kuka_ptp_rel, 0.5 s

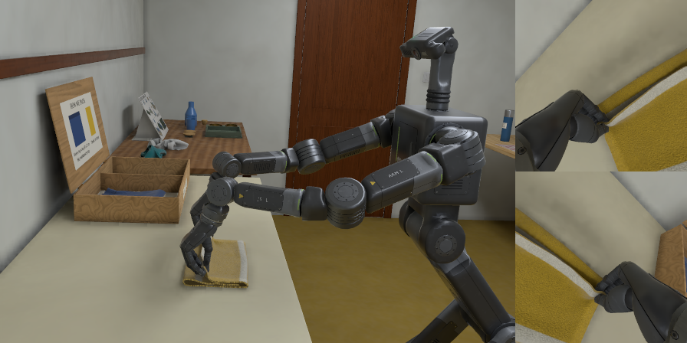R joints 68 2 -55 39 39 -73 30, 644 -68 865, -27 0 -96, 96 0 -27, 0, tips 13 42 124, 22 53 126, 3 50 126, -13 47 122, -28 49 109. L joints 67 15 -54 43 45 -72 22, 653 186 865, -28 0 -96, -96 0 28, 0, tips 14 -40 125, 22 -51 126, 3 -47 126, -13 -47 122, -27 -49 109. Torso joints 327. Base. Camera 622 1458 1447, -8 -97 -24, -100 7 5

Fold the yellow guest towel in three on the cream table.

R: PTP_REL {A1 0.30, A2 -1.03, A3 0.24, A4 -3.01, A5 -0.01, A6 2.21, A7 -1.07}
L: PTP_REL {A1 -0.05, A2 -0.76, A3 0.14, A4 -2.10, A5 -0.14, A6 2.04, A7 -0.80}
